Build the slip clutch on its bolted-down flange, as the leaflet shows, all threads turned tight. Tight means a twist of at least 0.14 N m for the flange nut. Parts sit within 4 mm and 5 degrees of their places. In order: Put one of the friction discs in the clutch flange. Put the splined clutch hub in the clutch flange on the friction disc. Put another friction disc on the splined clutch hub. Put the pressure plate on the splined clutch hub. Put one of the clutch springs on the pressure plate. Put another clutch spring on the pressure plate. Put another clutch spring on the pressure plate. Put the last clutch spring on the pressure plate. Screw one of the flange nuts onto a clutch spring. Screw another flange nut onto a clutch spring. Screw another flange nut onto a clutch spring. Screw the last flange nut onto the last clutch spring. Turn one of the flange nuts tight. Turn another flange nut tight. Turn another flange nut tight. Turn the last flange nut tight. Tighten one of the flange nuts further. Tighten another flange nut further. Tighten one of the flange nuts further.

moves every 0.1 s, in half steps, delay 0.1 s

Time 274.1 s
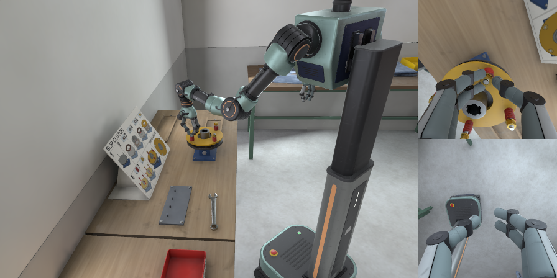C530 R631662642500600500580500561022t500480645i512519646m488519647e690623591 L467672570505600496417507556010t500516645i512489647m488489646e519617515

L500500496499424502500t500503501i500490500m500490500
L501498494499400502500m500491500
L501498494499386502500i500498500m500497500
L502498496501384503500m500501500
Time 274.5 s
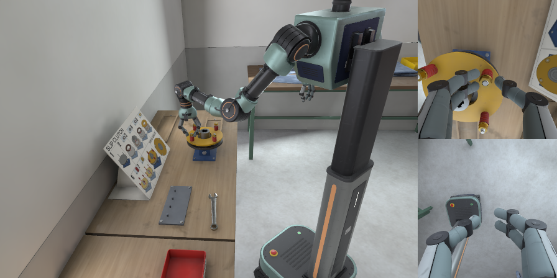C530 R631662642500600500580500561022t500480645i512519646m488519647e690623591 L466672569506600499400506499024t500520646i512480647m488479647e519617513

L504498497501384503500
L505498496500384500500i500501500
L505496496500384500500
L504498497500386500500
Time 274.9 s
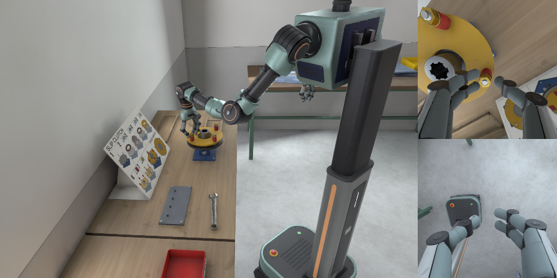C530 R631662642500600500580500561022t500480645i512519646m488519647e690623591 L467672569504600504434506425022t500520646i512480647m488480646e519618509

L505498498499384502500
L505498498499386502500
L505498498500386500500
L504498500500386500500
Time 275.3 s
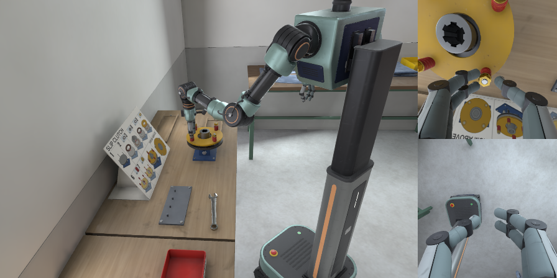C530 R631662642500600500580500561022t500480645i512519646m488519647e690623591 L467672569500600505512505401022t500520646i512481647m488481646e521620507

L504498502499384502500
L504500500499384502500
L504498502499386502500
L504498502499386502500
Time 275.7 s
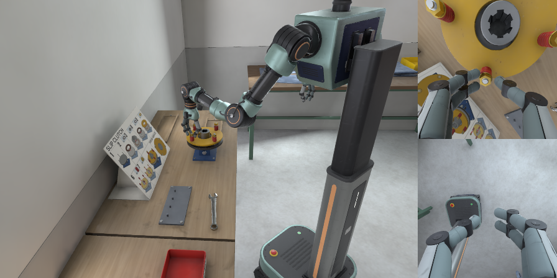C530 R631662642500600500580500561022t500480645i512519646m488519647e690623591 L468672569496600503582505443022t500520646i512481647m488481646e523621508

L502498501499388502500
L500498500501386503500
L499498502501384503500
L499498502500386500500
